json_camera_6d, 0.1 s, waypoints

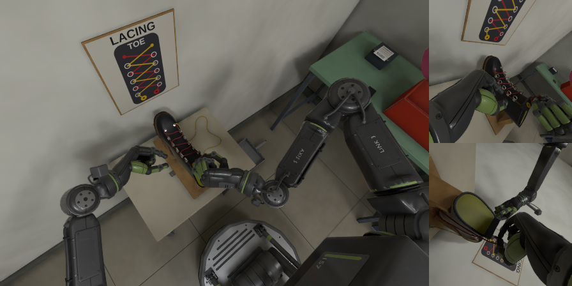R -37 34 610, -47 -73 50, -88 41 -23, 0, tips 17 37 107, 20 53 109, 7 45 63, -10 43 56, -22 42 51. L -147 52 615, 85 9 52, 24 81 -54, 6, tips 15 -32 124, 16 -62 125, 7 -43 74, -10 -40 66, -22 -39 60. Base. Camera 800, 11 -42 -90
{"right": {"position": [-0.037, 0.034, 0.610], "rotation": [0.034, 0.550, 0.835, -0.882, 0.410, -0.234], "gripper": 0.000, "thumb": [0.017, 0.037, 0.107], "index": [0.020, 0.053, 0.109], "middle": [0.007, 0.045, 0.063], "ring": [-0.010, 0.043, 0.056], "little": [-0.022, 0.042, 0.051]}, "left": {"position": [-0.147, 0.052, 0.615], "rotation": [0.469, -0.580, -0.666, 0.237, 0.809, -0.538], "gripper": 0.006, "thumb": [0.015, -0.032, 0.124], "index": [0.016, -0.062, 0.125], "middle": [0.007, -0.043, 0.074], "ring": [-0.010, -0.040, 0.066], "little": [-0.022, -0.039, 0.060]}, "base": [0.000, 0.000, 0.000]}

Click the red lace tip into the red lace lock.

{"right": {"position": [-0.036, 0.037, 0.617], "rotation": [0.046, 0.553, 0.832, -0.882, 0.414, -0.227], "gripper": 0.000, "thumb": [0.019, 0.048, 0.101], "index": [0.021, 0.041, 0.102], "middle": [0.007, 0.044, 0.064], "ring": [-0.010, 0.043, 0.056], "little": [-0.021, 0.042, 0.050]}, "left": {"position": [-0.147, 0.052, 0.616], "rotation": [0.471, -0.581, -0.664, 0.240, 0.809, -0.537], "gripper": 0.006, "thumb": [0.014, -0.031, 0.124], "index": [0.016, -0.062, 0.125], "middle": [0.006, -0.043, 0.073], "ring": [-0.010, -0.041, 0.065], "little": [-0.021, -0.039, 0.060]}, "base": [0.000, 0.000, 0.000]}
